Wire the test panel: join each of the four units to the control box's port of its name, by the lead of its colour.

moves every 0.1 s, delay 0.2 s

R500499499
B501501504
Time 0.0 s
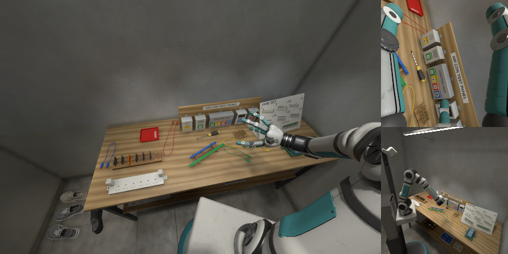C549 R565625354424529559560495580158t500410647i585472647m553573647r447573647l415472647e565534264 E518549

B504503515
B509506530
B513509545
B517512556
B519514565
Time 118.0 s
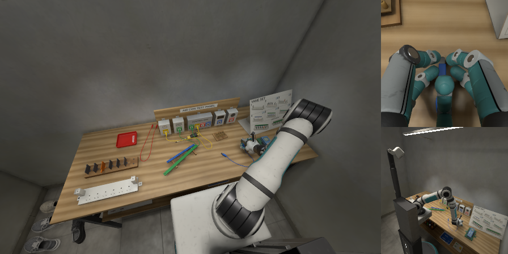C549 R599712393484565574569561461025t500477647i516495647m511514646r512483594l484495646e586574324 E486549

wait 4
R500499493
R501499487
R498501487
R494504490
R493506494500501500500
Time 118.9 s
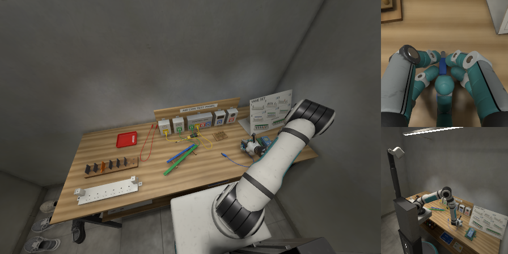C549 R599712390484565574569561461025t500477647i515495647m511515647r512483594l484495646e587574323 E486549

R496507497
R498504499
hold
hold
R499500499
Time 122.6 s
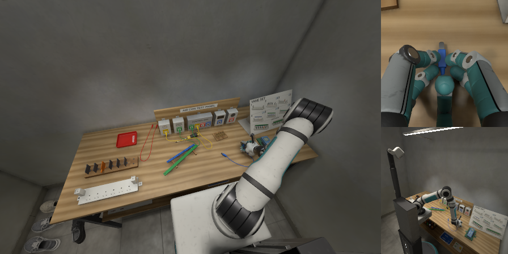C548 R600715389486572568569556455024t500477647i515494647m510513646r512483594l485494647e586573324 E486549

Rl497507498
hold
hold
hold
R499499499499499500500
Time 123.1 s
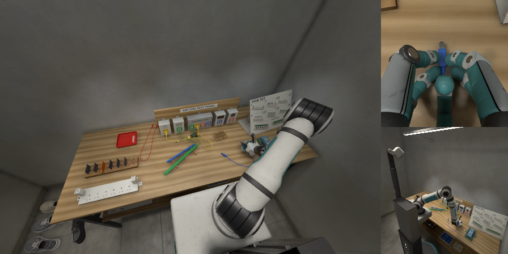C548 R600715389486572568569556455025t500477647i515494647m511515647r512483594l486498646e586573324 E486549

R499496499499498500500
R497495498499498500500m500499499l499494502
R495497498499498500500m499496497
R494500498l501495501
R496502498500498499500m500498499
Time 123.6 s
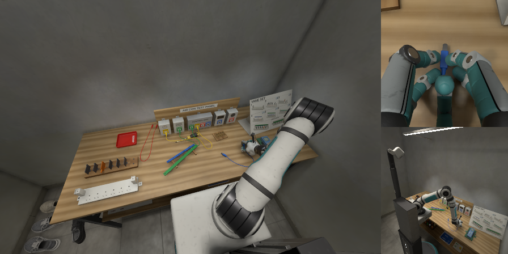C549 R599714389484573567570556456028t500477647i515494647m512519649r512483594l483499646e585572323 E486549

Rl501501499
R499499500500500500500i500501499m500501501
R499499500l500501500
Ri500502498
hold
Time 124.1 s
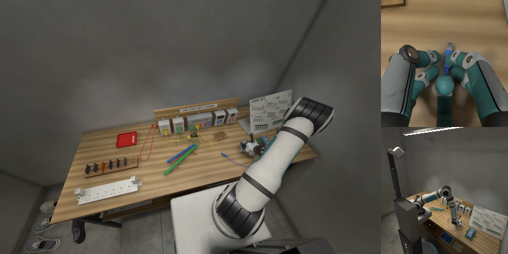C549 R598714388483573566572555457025t500477647i516495647m511514646r512483594l485495646e585572324 E486549

Ri499500500
R499500499i500499501
hold
Ri500498502
R499500499i499498502
R499500499500499500500i498498501
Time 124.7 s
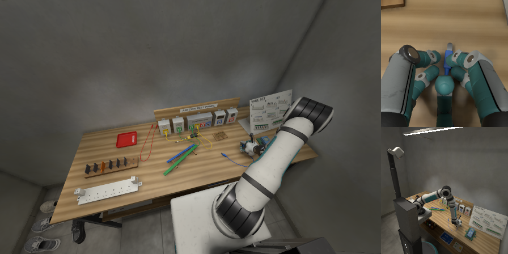C549 R598714389483573566572555457026t500477647i516495647m511515647r512483594l484495647e585572324 E486549

Ri497500499
Ri496502497
Ri497503497
R499498498i498504497
R498496496i498504497
R498497497i498503497
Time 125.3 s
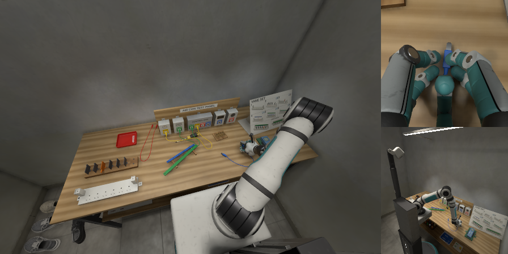C549 R598714388483573566572555458026t500477647i516494647m511515647r512483594l484495647e585572324 E486549

R498501498i500499500
R498503499i501498502
Ri502497503
Ri501496503
Ri500496502
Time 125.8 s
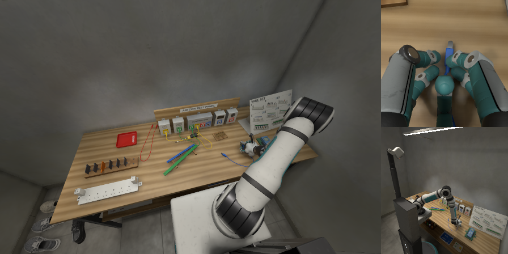C548 R597714388483573566572555458026t500477647i516496646m511515647r512483594l484495647e585572323 E486549

Ri498497501
Ri496500499
Ri495504497
Rt500498500i498502498m499498500
Ri501501498
Ri504499500
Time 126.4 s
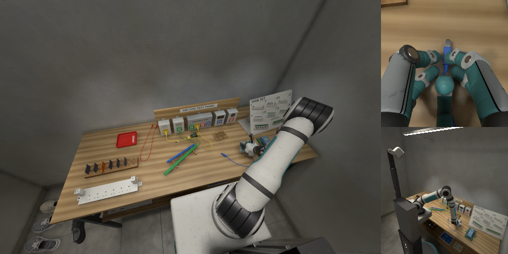C549 R597714388483573566572555458025t500477647i516493648m511515647r512483594l484495647e585572323 E486549

Ri506497501
Ri504497502
Ri501499501
R500499499i499500501l500500499
Ri498501500
Ri499501500
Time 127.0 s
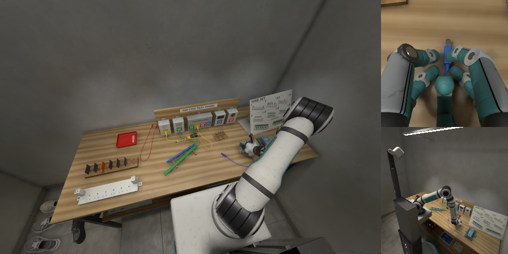C549 R597715388483573566572555458025t500475647i520490649m510513647r512483594l485495647e585572323 E486549

Ri501502499l500500501
Rl500500501
Ri502501498
hold
hold
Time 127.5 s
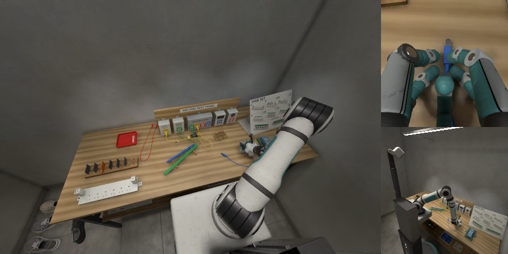C549 R597715388483573566572555458025t500475647i520493648m510513647r512483594l485495647e585572323 E486549

R500500501504502501500
R501502503509504502500
R501503502509504502500
hold
Rm500503501l497502500
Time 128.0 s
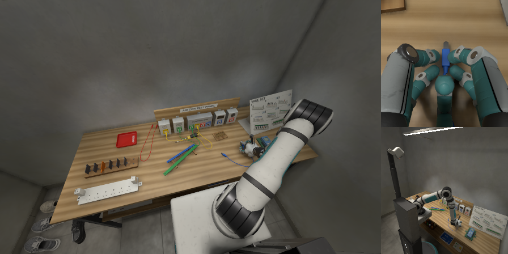C549 R597715389484567572569560460025t500475647i521493647m510512646r512483594l486494646e587574324 E486549

Rm500504501l496503500
Rm497500501l500504500
Rm490489491l513506491
Rl513507491
Rm493491493
Rm494494495l507504495
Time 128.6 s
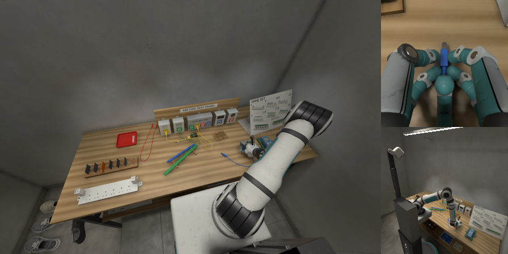C549 R598715389484566574569561460021t500475647i521493647m505508644r512483594l490497643e588576324 E486549

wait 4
Rm493495495
hold
hold
Rm492490492l511504494
Rm491489490l512504492
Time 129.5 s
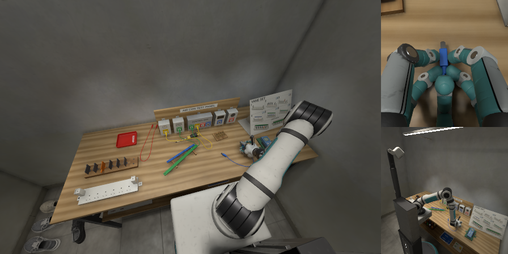C549 R598715389484566574569561460021t500475647i521493647m506507643r512483594l491497642e588576324 E486549

hold
Rm490491491l511506492
hold
hold
hold
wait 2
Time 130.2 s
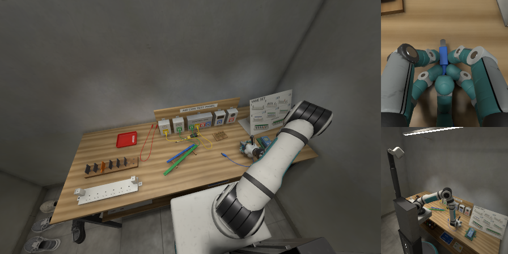C549 R598715389484566574569561460020t500475647i521493647m507505642r512483594l492495642e588576324 E486549

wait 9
R500494499
R500490499
R499492499
hold
hold
hold
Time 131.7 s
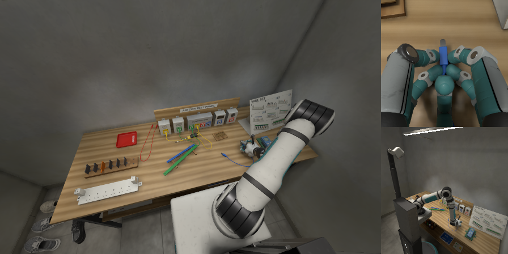C549 R598713389484566574569561460020t500475647i521493647m507505642r512483594l492495642e587574323 E486549

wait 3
Rm504506502l501500500
Rm506508502l501500500
Rl501500500
Rm503504502
Rm497498501l499500500
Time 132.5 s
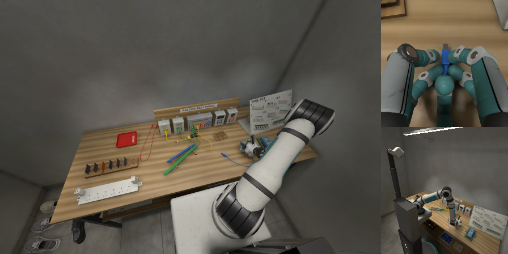C549 R598713389484566574569561460025t500475647i521493647m511510644r512483594l493496642e587574323 E486549

Rm494495500
hold
Rm496496500
Rm496497500
Rm494496499
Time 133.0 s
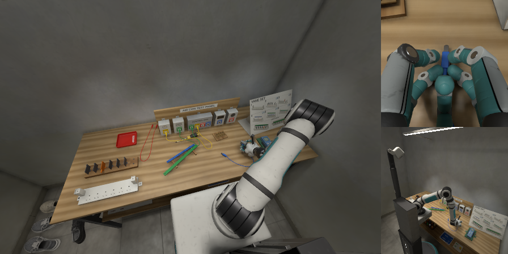C549 R598713389484566574569561460022t500475647i521493647m508509645r512483594l492495642e587574323 E486549

Rm498499501
Rm501501501
hold
hold
hold
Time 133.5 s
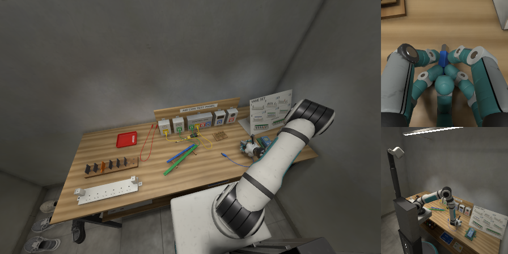C549 R598713389484566574569561460020t500475647i521493647m505507646r512483594l492495642e587574323 E486549

Rm501501500
hold
hold
hold
hold
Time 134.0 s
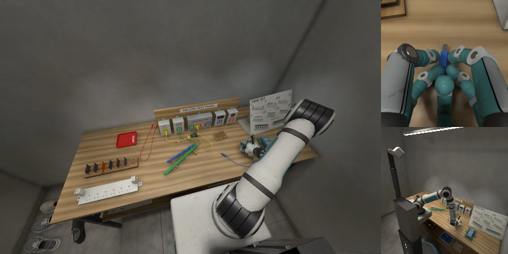C549 R598713389484566574569561460021t500475647i521493647m506508646r512483594l492495642e587574323 E486549

Rm502503501
hold
Rm502503500
hold
hold
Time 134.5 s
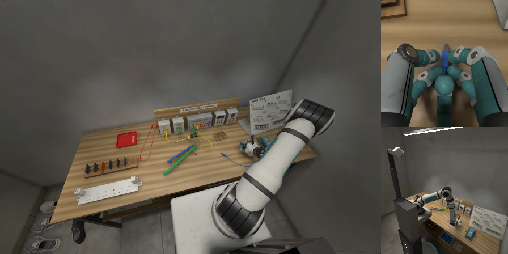C549 R598713389484566574569561460023t500475647i521493647m508510647r512483594l492495642e587574323 E486549

hold
hold
hold
hold
R499502499
R499504499
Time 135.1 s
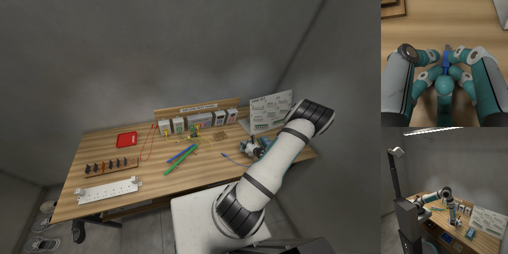C549 R598713389484566574569561460024t500475647i521493647m509512646r512483594l492495642e587574323 E486549

R498505499
R498504499
R498503499
R499501499m499501501
Rm498502502
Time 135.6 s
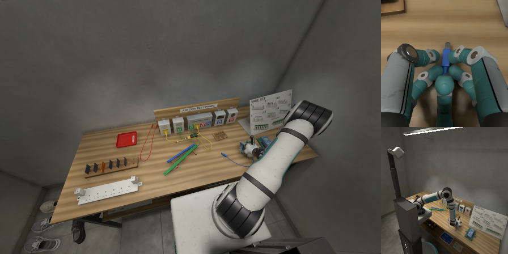C549 R597715389484566574569561460024t500475647i521493647m509511646r512483594l492495642e588576324 E486549

Rm497504502
Rm496506502
Rm496508502
Rm496510502
Rm496511502
